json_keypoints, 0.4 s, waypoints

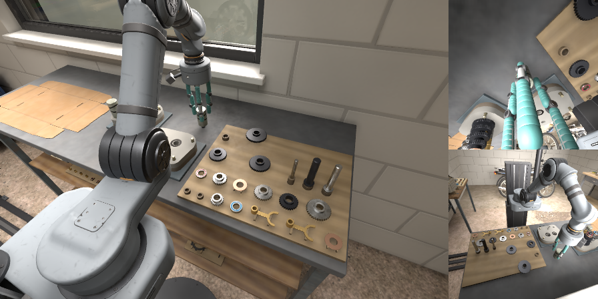R 607 116 71, -1 0 -100, 0 -100 0, 50. Base. Camera 25 -278 557, 63 33 -70, 43 -90 -4
{"arm": {"points": [608.1, 116.2, 190.6, 606.6, 150.7, 70.5, 606.4, 80.9, 70.8]}, "base": [0.0, 0.0, 0.000]}

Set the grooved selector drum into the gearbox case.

{"arm": {"points": [608.2, 116.2, 186.2, 606.8, 139.7, 66.1, 606.7, 91.9, 66.3]}, "base": [0.0, 0.2, 0.000]}
